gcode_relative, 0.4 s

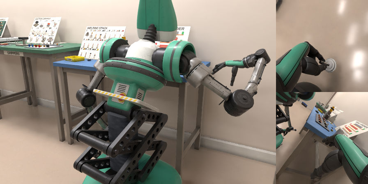R 463 -311 748, 0 43 -90, 0 90 43, 96, tips 15 -12 123, 21 106 124, 4 106 125, -13 107 122, -28 104 102. L 130 392 141, 11 -9 -99, 78 -61 14, 0, tips 14 -38 124, 16 -56 125, 6 -45 63, -10 -42 56, -22 -42 51. Base. Camera -783 -673 1049, 76 58 -30, 61 -79 -1

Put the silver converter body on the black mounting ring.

T2 G91 G1 X-14.0 Y16.8 Z67.3 A0.2 B-0.3 C-12.1 S0.0
